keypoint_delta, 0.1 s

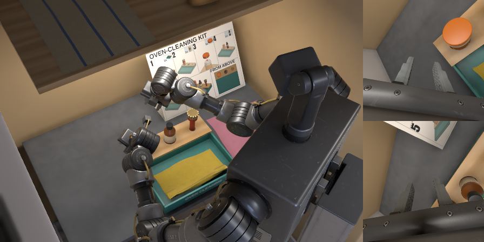R -101 1306 1168, -23 93 29, 89 32 -32, 40. L -184 1314 976, -38 78 49, 77 56 -30, 40. Base. Camera 2306, 1 77 64, 100 -1 0

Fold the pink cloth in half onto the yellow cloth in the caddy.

R503509502506504498505501491 L500500500 B500500500
